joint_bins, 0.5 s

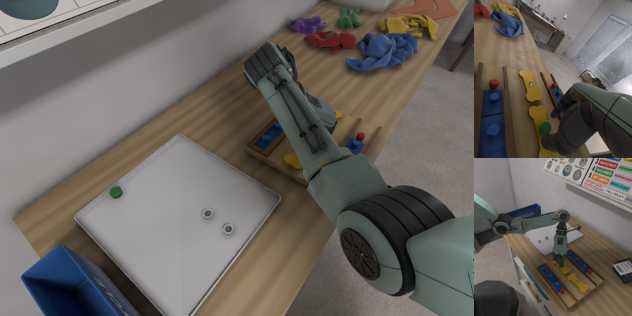R joints 22 34 66 -37 -109 97, 576 -337 82, 0 0 -100, -63 -77 0, 23, tips 20 27 149, 19 85 150, 8 53 89, -13 49 80. Torso joints 664. Base. Camera 362 101 573, 47 -42 -78, -69 -72 -3

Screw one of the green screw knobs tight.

128 128 131 127 125 126 68 127 120 129 130 136 129 127 129 138 128 128 128 128 128 128 128
